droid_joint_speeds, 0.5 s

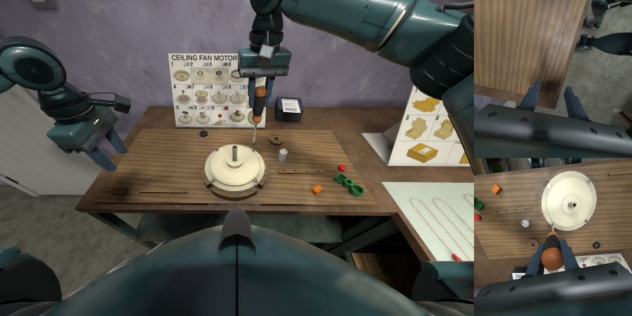R joints 106 17 -89 74 104 -99 -129, 511 -59 244, 0 1 -100, -12 99 1, 29. L joints 131 69 -123 121 105 -87 -42, 371 301 173, 1 -1 -100, -100 0 -1, 46. Torso joints 388. Base. Head 0 48. Camera 108 0 464, 67 0 -74, 0 -100 0

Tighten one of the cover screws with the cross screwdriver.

[-0.05, 0.01, 0.05, 0.00, -0.04, -0.02, -0.99, 0.99, 0.00, 0.00, 0.00, 0.00, 0.00, 0.00, 0.00, 0.58, -0.001, 0.000, 0.000, 0.000, 0.00, 0.00]
